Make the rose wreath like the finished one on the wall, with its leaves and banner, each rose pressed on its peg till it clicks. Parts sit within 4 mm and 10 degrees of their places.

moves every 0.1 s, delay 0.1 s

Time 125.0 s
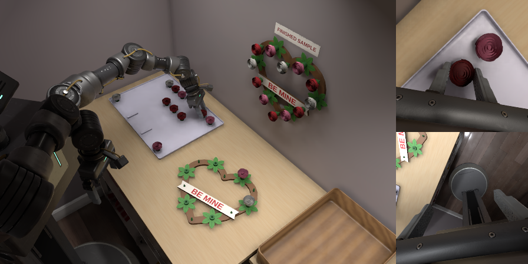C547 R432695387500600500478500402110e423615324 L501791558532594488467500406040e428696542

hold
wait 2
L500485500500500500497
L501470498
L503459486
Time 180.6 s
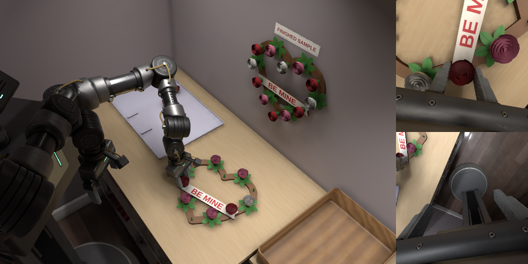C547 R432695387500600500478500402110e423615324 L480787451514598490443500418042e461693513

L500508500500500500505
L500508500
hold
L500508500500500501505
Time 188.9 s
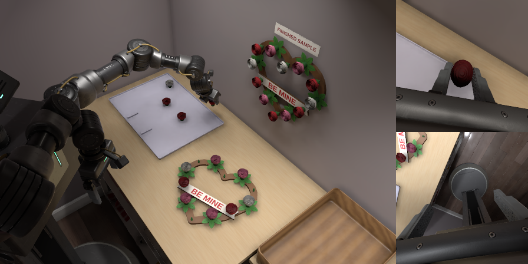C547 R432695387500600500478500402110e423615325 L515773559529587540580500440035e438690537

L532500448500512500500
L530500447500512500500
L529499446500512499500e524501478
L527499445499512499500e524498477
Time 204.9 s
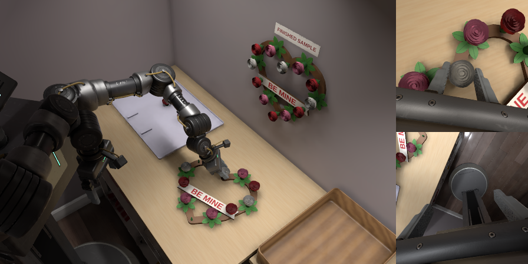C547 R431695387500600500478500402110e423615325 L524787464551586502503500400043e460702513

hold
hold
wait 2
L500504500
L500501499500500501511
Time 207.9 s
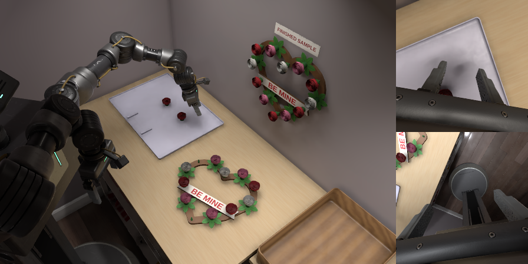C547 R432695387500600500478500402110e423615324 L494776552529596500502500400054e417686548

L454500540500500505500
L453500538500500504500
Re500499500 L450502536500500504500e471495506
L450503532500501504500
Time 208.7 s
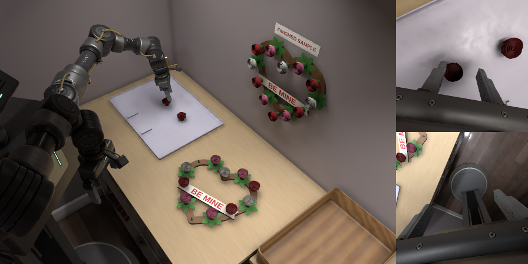C547 R432695387500600500478500402110e423615324 L457779580519598500502500400054e396682553

L494509503
hold
hold
hold
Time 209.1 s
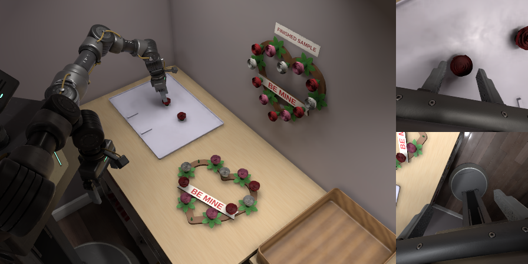C547 R432695387500600500478500402110e423615324 L453783582518598500502500400054e396682553

hold
L501510500
L502520500
L502522500
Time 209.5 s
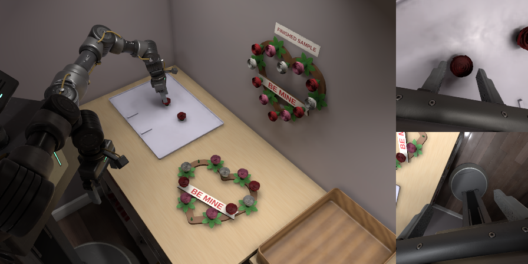C547 R432695387500600500478500402110e423615325 L453786582518598500502500400054e396682553

L501516499500500500483
L500509500
L500503500
hold
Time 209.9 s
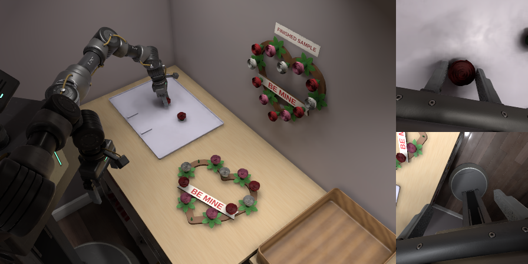C547 R432695387500600500478500402110e423615325 L453792583518598500502500400044e401684552

hold
hold
hold
hold
hold
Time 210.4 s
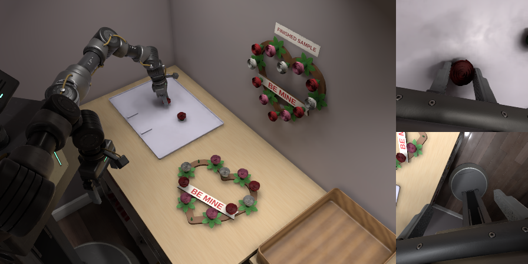C547 R432695387500600500478500402110e423615325 L453792582518598500502500400038e401684552

hold
L500485500500500500497
L502469498
L513460492
L526461482
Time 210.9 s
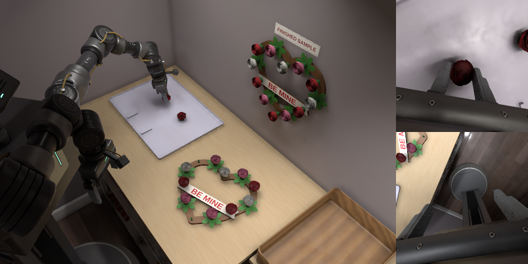C547 R432695387500600500478500402110e423615325 L454784582518598500502500400037e398683553

L539472474500500501500
L545484468500500501497
L548493462
L544497460500499500500
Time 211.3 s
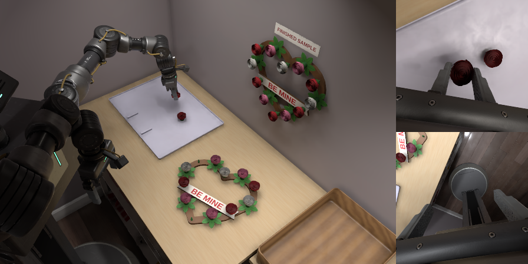C547 R432695387500600500478500402110e423615325 L470774571517598500502500400036e402682552

L542499456
L538499454
L535500451500500500497
L533500450
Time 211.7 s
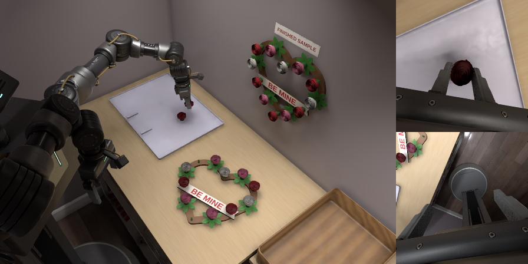C547 R432695387500600500478500402110e423615325 L486773553517598501503500400035e415685548

L528500448500499500500e529501489
L524499446e528501487
L519498443
L514500442
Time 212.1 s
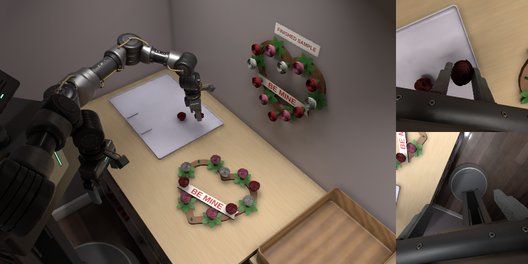C547 R432695387500600500478500402110e423615325 L497773532518598501504500400035e427686543

L510500441
L505501441500499500500
L499501440
L494501441
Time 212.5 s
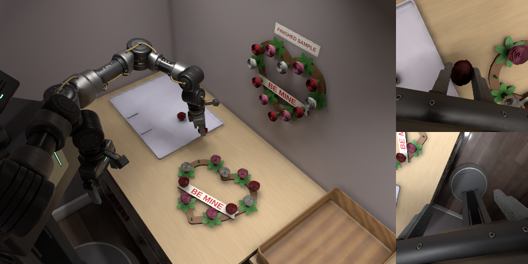C547 R432695387500600500478500402110e423615325 L500773508518598501505500400034e437688537

L490504448e521501484
L489507456e518504485
L491510469e513506488
L493512481
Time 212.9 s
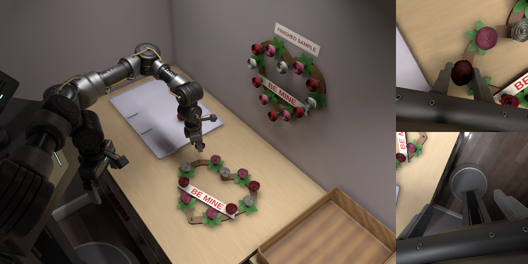C547 R432695387500600500478500402110e423615325 L496775487518598501505501400034e446690531

L497508492
L499503498499499500500
hold
hold
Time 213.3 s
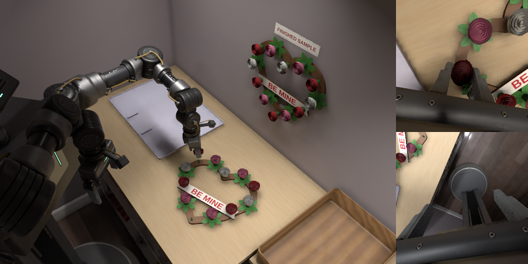C547 R432695387500600500478500402110e423615325 L495778484518598501505500400034e448692529

hold
L500505500
L500510499
L499514499
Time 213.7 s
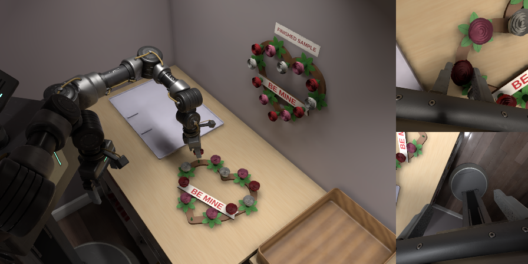C547 R432695387500600500478500402110e423615325 L495779484518598501506500400034e447692529

L499515500
L500514500
L500511500500500500495
L500509500
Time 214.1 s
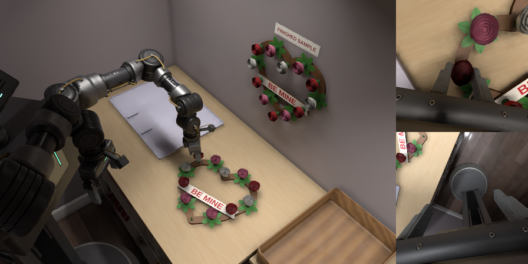C547 R432695387500600500478500402110e423615325 L495785484517598501506500400034e448695528

L499509500
L499508500
L500507500501500500495
L500507500
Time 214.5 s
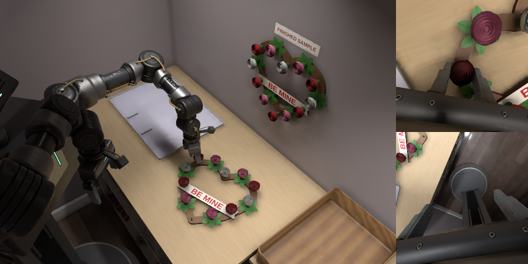C547 R432695387500600500478500402110e423615325 L495787484518598501506499400038e448696528

L500507500500500501495
hold
L499507500500501501495
hold
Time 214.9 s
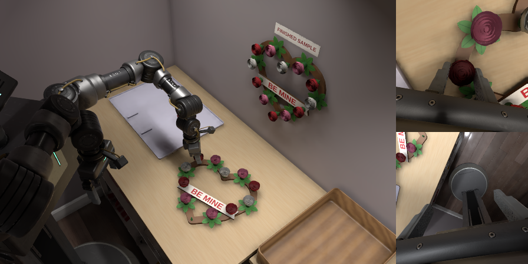C547 R431695387500600500478500402110e423615325 L495788484518598501506500400042e448697528

L500507500500500501505
hold
hold
L500503500
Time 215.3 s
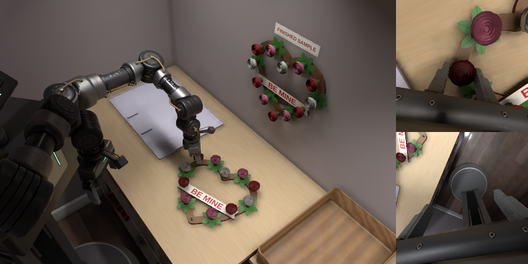C547 R431695387500600500478500402110e423615325 L495788484518598501505500400043e448697527

L500500500500500501511
hold
L500496499
L499485499
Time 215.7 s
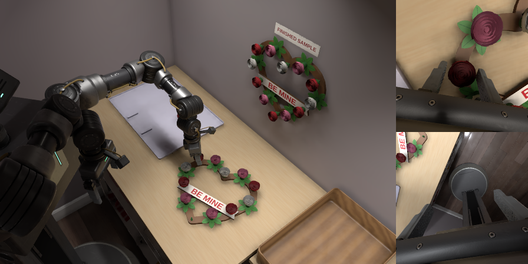C547 R432695387500600500478500402110e423615325 L495788484517599501505500400054e448697527

L499474503
L496473519500501500500
L492479537500502500503
L488488550500502500500
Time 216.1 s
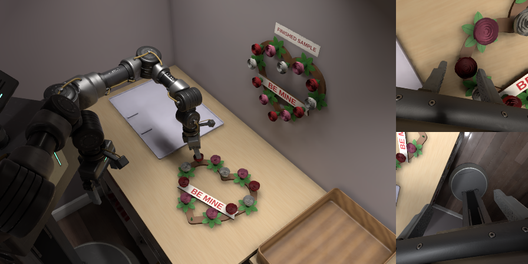C547 R432695387500600500478500402110e423615325 L494779489517598501505500400054e446693530

L487494553500502500500
L486498553500502500500
L486500551500502500500
L484500551500502500500
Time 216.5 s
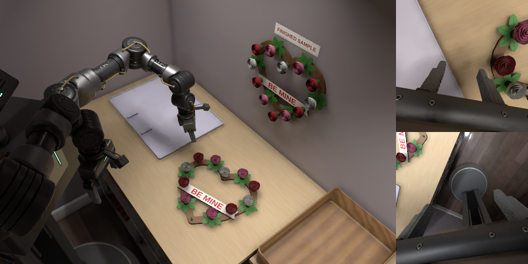C547 R432695387500600500478500402110e423615325 L489777510517598500502500400057e431689541

L483500552500502500500
L482500552500502500500
L482500551500502500500
L481502550500502500500
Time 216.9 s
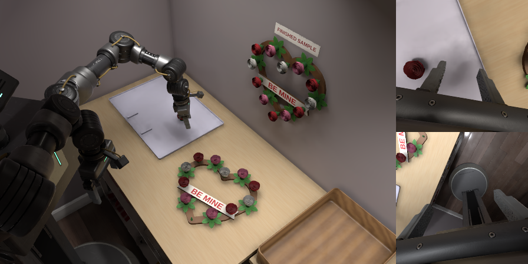C547 R432695387500600500478500402110e423615324 L482777531517598499499500400057e418686547

L480504547501502500500
L482507542501502500500
L485511534
L490513522500501500500
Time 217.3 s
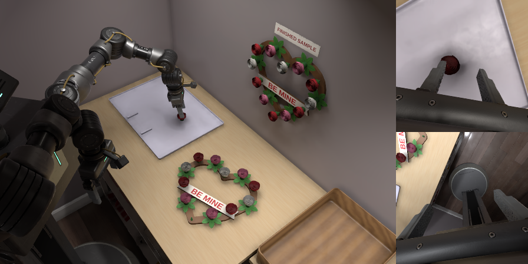C547 R432695387500600500478500402110e423615325 L475779550517599499496500400057e409683550

L494513512
L498508504
L500503501
hold
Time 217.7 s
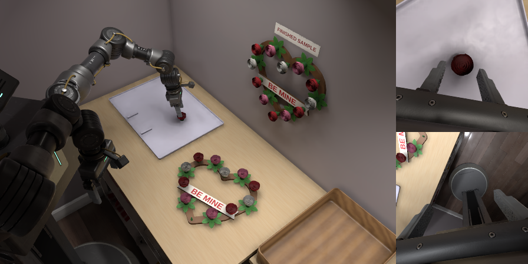C547 R432695387500600500478500402110e423615325 L473783555517599499495500400057e408684551

hold
hold
L502510499
L503519499
L503522499
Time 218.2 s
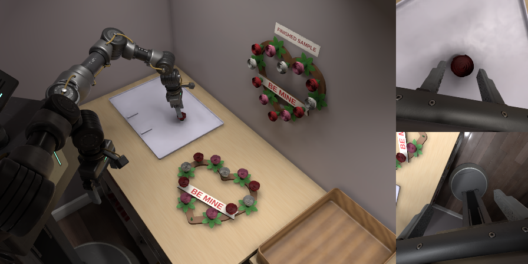C547 R432695387500600500478500402110e423615325 L473786554517599499495500400057e409684550

L501517500500500500481
L500510499
hold
hold
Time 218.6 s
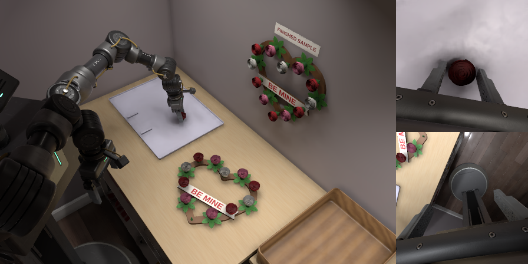C547 R432695387500600500478500402110e423615325 L474792554517599499495500400047e412687549

hold
L500500500
hold
L500500500
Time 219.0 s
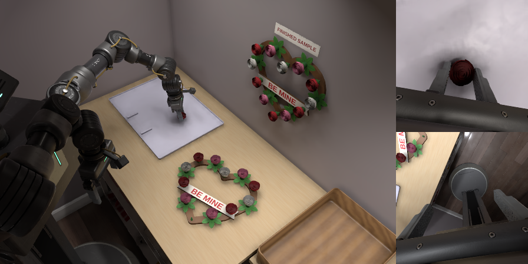C547 R432695387500600500478500402110e423615325 L474792554517599499495500400040e412687549

hold
hold
L500485500500500500497
L501470498
L507460489500501500500
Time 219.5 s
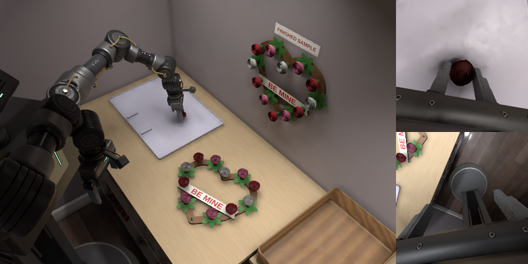C547 R432695387500600500478500402110e423615325 L474788554517599499495500400039e411686549

L514461476500503500500
L522470463500504500500
L527483455500505500500
L528493450500506500497
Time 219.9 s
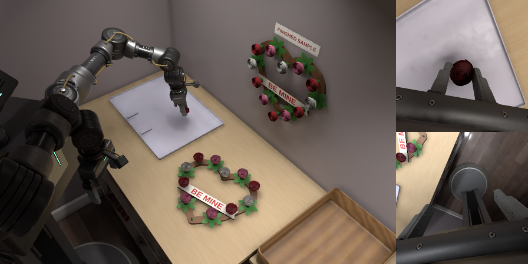C547 R432695387500600500478500402110e423615325 L480774543517598498491500400037e411684550

L526497448500506500500
L523499447500506500500
L521499446500506500500
L519500444500506500500e534506483
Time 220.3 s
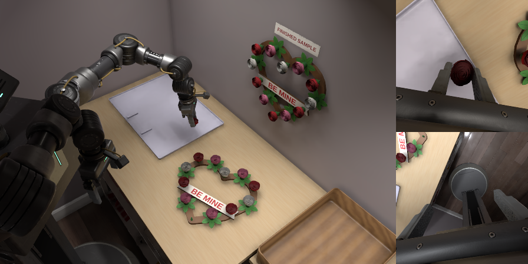C547 R432695387500600500478500402110e423615325 L490773522517598497482500402036e422687545

L517500444500506500497
L515500444500506500500
L512500444499506501500
L510500443499506500500
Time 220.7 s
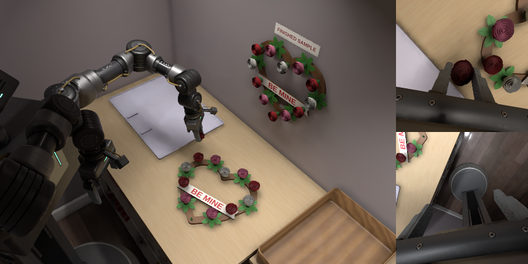C547 R432695387500600500478500402110e423615325 L497773500517599496474500403035e436690538

L508500442500506500500
L505500442500506500500e533500471
L503499441500506500500e534493468
L501499442500506500500e533490466
